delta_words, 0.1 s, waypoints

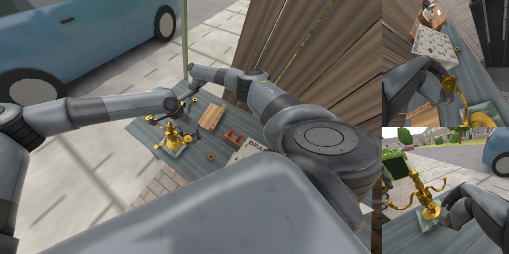R -39 588 442, 4 71 -71, -100 0 -5, 26, tips 16 26 124, 25 68 125, 6 68 125, -13 40 67. L -14 521 257, -3 100 1, -89 -3 45, 44, tips 17 -16 124, 26 -76 124, 6 -76 124, -13 -42 57. Base. Head -23 59. Camera 750, 0 86 51, 100 0 0

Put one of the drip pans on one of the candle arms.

R near 1 tipaway 0 open 1t500500500i500500500m500500500r500500499 L down 7 near 2 close 15t501489498i500506499m500506499r500501500 B500500500 E501500
